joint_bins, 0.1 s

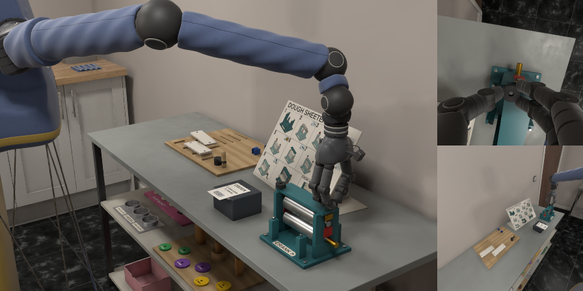R joints 110 50 -142 52 -68 32 -109, 839 -812 174, 0 1 -100, -94 -35 0, 19, tips 0 -22 177, 15 19 178, -15 19 178. Torso joints 750. Base. Camera 194 -2004 812, 26 90 -34, 96 -28 -3

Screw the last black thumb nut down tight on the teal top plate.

125 130 137 126 122 121 162 6 128 128 127 128 127 127 128 127 127 128 128 128 128
